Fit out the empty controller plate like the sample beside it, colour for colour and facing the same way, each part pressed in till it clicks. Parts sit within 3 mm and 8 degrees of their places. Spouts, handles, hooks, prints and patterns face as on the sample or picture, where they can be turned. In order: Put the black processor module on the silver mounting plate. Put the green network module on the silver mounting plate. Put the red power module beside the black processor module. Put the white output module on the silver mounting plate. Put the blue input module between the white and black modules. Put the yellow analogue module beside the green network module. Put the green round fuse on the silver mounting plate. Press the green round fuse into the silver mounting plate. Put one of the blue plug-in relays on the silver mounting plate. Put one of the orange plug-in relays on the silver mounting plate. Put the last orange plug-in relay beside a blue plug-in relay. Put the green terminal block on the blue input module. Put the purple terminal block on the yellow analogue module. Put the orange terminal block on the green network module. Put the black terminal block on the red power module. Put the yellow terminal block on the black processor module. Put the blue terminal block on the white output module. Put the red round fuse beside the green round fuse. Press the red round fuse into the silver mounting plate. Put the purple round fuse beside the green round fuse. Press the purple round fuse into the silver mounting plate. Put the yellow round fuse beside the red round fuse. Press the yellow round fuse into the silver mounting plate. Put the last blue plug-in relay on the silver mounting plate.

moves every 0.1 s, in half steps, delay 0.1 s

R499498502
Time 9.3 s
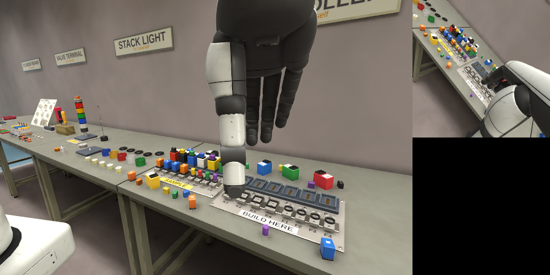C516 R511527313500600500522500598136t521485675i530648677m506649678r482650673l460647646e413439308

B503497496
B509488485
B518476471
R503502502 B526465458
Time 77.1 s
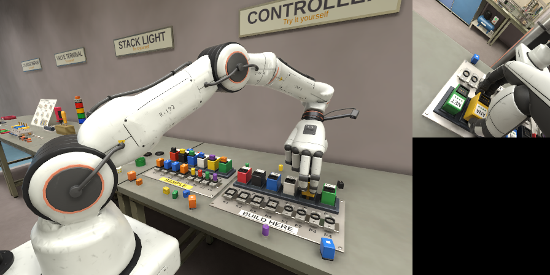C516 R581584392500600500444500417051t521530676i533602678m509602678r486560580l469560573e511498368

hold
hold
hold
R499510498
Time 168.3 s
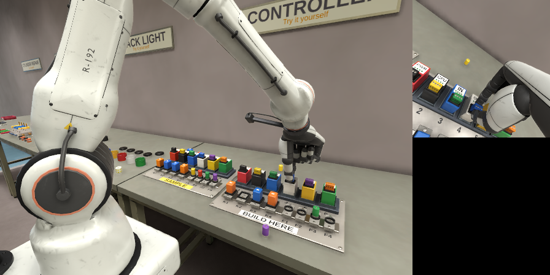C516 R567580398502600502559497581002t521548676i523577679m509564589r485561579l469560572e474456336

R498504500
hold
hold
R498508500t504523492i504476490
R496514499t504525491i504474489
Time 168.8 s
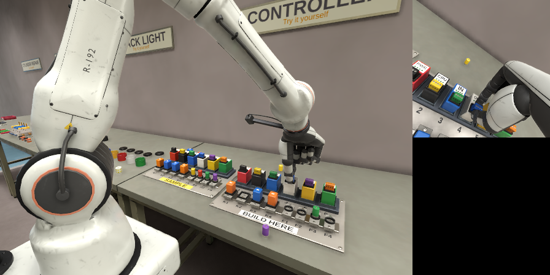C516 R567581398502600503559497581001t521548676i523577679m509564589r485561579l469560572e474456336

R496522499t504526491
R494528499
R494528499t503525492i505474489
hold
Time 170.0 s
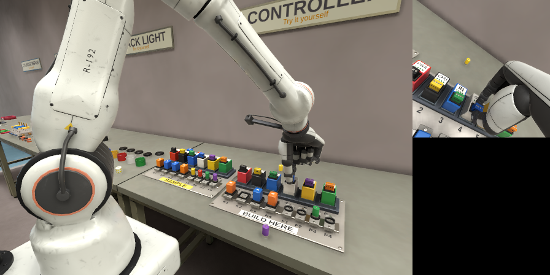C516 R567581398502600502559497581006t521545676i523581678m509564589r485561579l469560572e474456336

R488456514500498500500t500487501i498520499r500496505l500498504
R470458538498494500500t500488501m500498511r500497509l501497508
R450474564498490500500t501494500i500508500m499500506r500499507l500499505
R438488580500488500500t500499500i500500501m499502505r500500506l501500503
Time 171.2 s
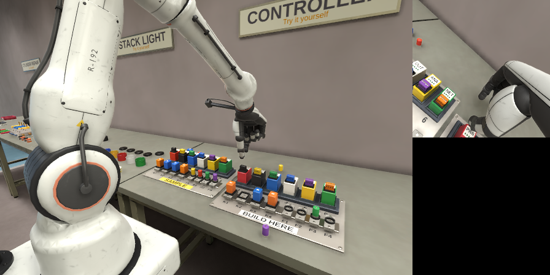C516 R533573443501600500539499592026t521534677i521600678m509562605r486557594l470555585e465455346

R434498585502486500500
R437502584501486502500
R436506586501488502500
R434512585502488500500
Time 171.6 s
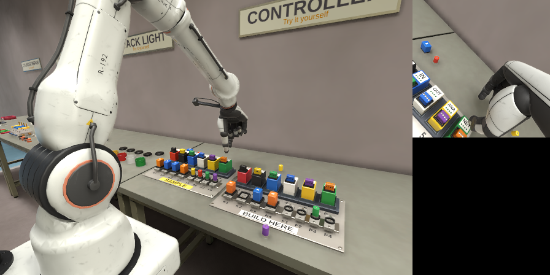C516 R521574459501600500530500595026t521534677i521600678m509562605r486557594l470555585e465457352

R435512583502488500500
R435514583502486500500
R437518582502486500500
R440530578501488502500
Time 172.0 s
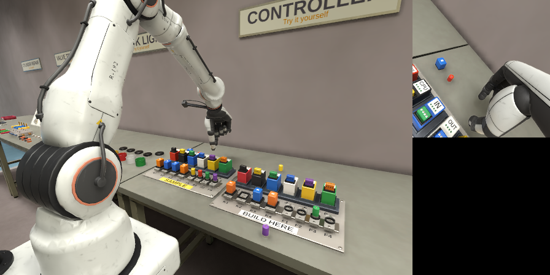C516 R505578480501600499519501598026t521534677i521600678m509562605r486557594l470555585e464463366

R443540575501490502500
R449542566504490501500
R456538555504492501500
R470526538504494501500
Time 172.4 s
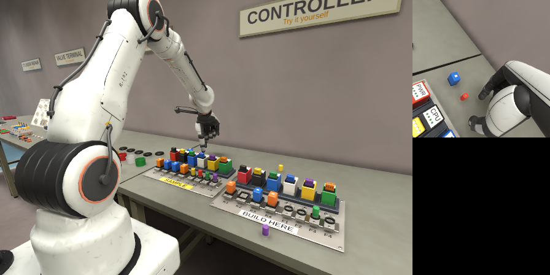C516 R495586493501600499513501599026t521534677i521600678m509562605r486557594l470555585e464469375

R484516523
R494506509
R500502502502500500500
R500498498
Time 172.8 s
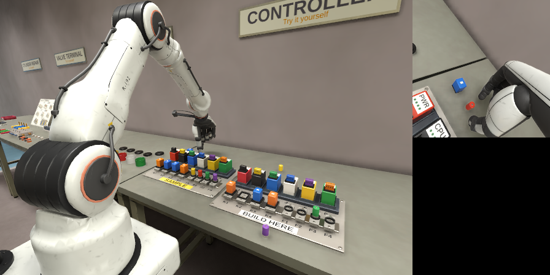C516 R491589498500600500511500599026t521534677i521600678m509562605r486557594l470555585e464473381

hold
hold
hold
R503498497
hold
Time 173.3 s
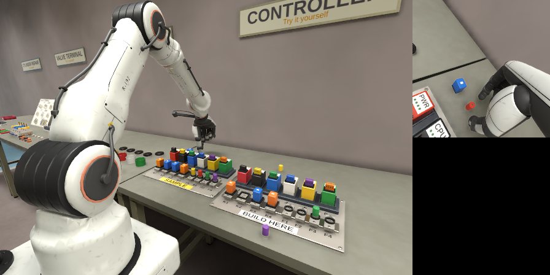C516 R491589498500600500511500599026t521534677i521600678m509562605r486557594l470555585e464473380

hold
hold
R490500506t500505500i500493500
R481504512
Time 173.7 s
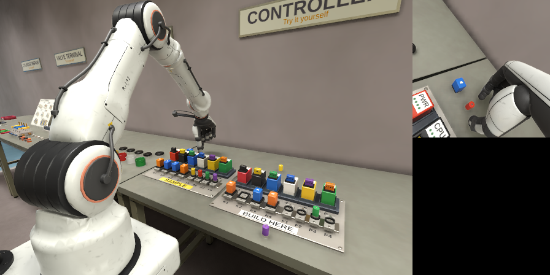C516 R491589499500600500511500599024t521535677i521598679m509562605r486557594l470555585e464473381

R484510508t500505500i500493500
R496516501t500504500i501493500
R503520497t500504500i501493500
R501522496t500504500i501493500
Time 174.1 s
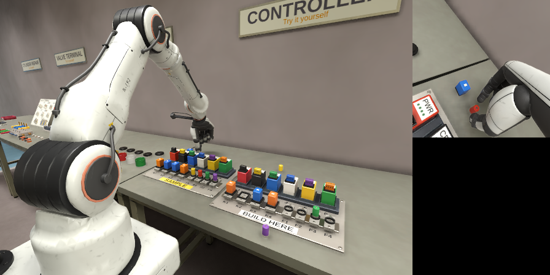C516 R489592500500600500511500599014t522540677i522589679m509562605r486557594l470555585e463474382

R500514498t499505500i500493500
R500506498t499505500i500493500
R500500498t500505500i501493500
Rt500505500i501494500
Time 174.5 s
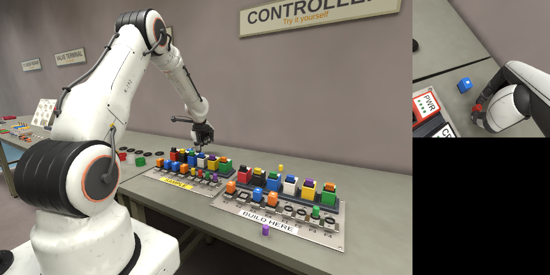C516 R489595500500600500511500599005t521546677i522581679m509562605r486557594l470555585e464475384

Rt501506498i501493497r500500499l500500499
R500500498t502512496i502487495m500500496r500500496l501501497
Rt502517494i503483493l501501496
Rm500500495r500500496l501501496
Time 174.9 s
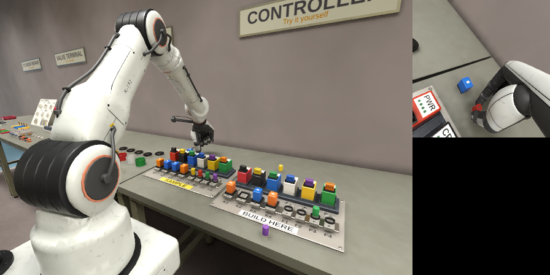C516 R489595500500600500511500599002t521547676i523579679m509562602r486557591l470556582e464476384

Rm500500495r500500496l501501496
R501494496r500500496
R507478487m500500496r500501496l500501497
R515460473m500500496r500501496l500501497
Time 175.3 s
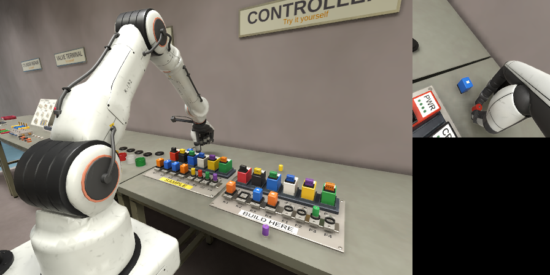C516 R489594499500600500511500599002t521548676i523579679m509562596r486557586l470557577e464474383

R531446450
R542442430500498500500m500500496r500501496l500501497
R548440421
R549442417m500501496r499501497l500501498
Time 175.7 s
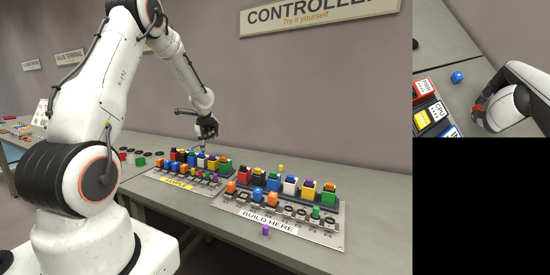C516 R497582486501600501510499599002t521548676i523579679m509563592r486558581l469559573e464465370

R552448414
R552460412m500501498r499502499
R555470408498498501500
R555478406
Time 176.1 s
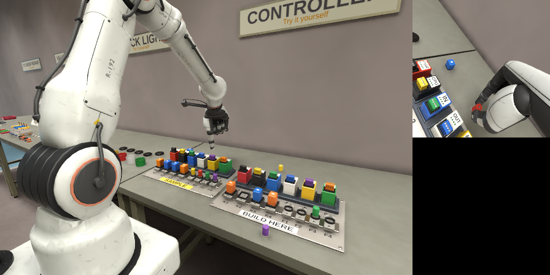C516 R508573467500600502510498600003t521548676i523579679m509564589r485560580l469559573e464458356

R556484404
R556486404
R558490403498498500500
R558496405
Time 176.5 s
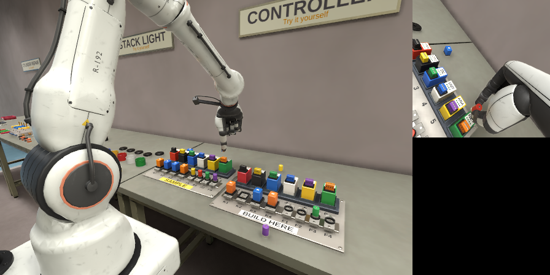C516 R520570447500600502509498600003t521548676i523579679m509564589r485560580l469559573e464455346

R558500405
R556500402
R556500404
R558500405498498500500
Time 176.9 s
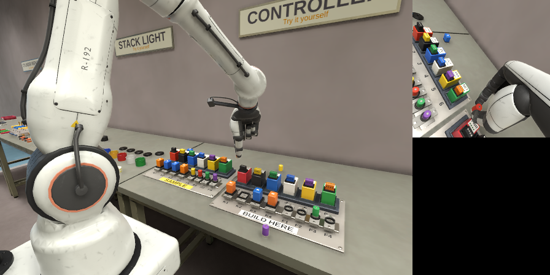C516 R533570427500600502509498600003t521548676i523579679m509564589r485560580l469559573e464453339

R558502403
R556502402
R556502404t503515496r500501499
R558504405
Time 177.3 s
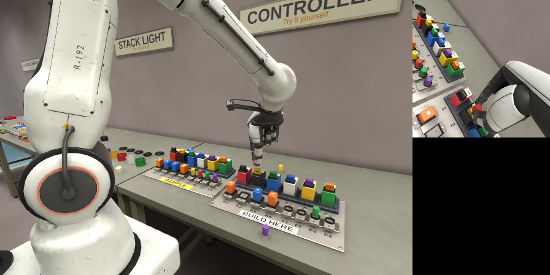C516 R545570406501600503508497600003t521547676i523579679m509564589r485560580l469559573e467453335

R557518407498498501500
R554532410
R552542412
R549548415
